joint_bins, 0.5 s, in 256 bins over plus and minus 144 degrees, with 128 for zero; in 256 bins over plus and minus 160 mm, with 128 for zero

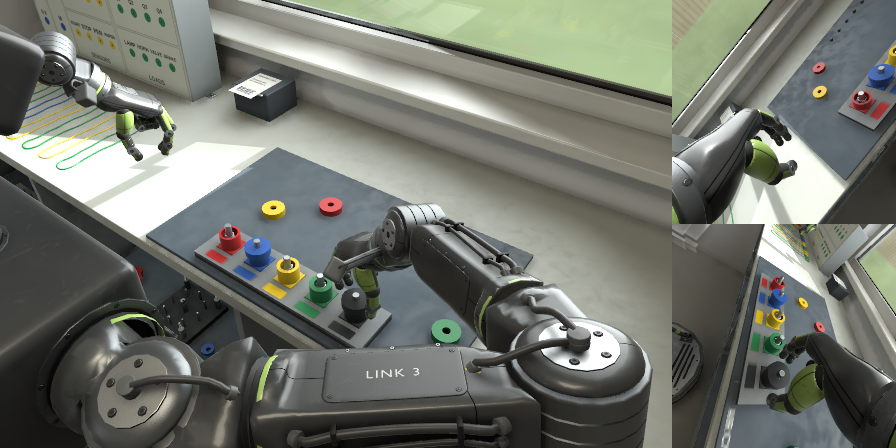R joints 107 58 -118 119 102 -39 -16, 405 -148 74, -1 -1 -100, 36 93 -1, 58, tips 15 10 124, 24 83 125, 7 83 126, -10 41 66, -21 39 59. L joints 77 86 -66 125 84 -65 21, 408 320 159, -1 0 -100, -94 34 1, 31, tips 15 -24 124, 24 -70 125, 6 -70 125, -10 -40 66, -21 -39 60. Torso joints 397. Base. Camera -62 -485 709, 59 48 -65, 61 -79 -2

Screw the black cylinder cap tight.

116 119 143 110 148 100 77 157 128 128 128 128 128 128 128 128 128 128 128 128 128 128 128 128 128 128 128 128 128 128 81 128 128 128 128 128 128 128 128 128 128 128 128 128 128 128 128 128 128 128
